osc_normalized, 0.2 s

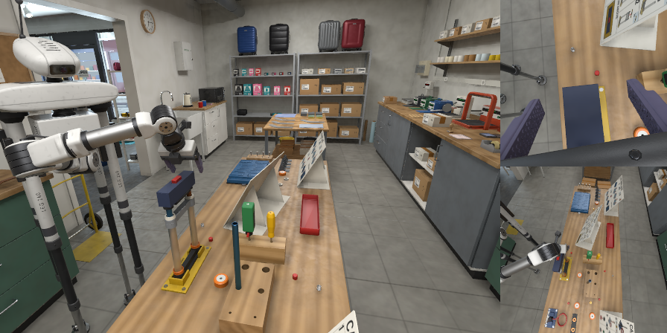R 669 210 367, -29 42 -86, 81 59 2, 90. Base. Camera 1414 -251 685, -65 68 -35, 73 68 -3

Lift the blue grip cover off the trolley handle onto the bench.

[0.008, 0.018, -0.045, 0.044, 0.062, -0.121, -0.64, 0.000, 0.000, 0.000]
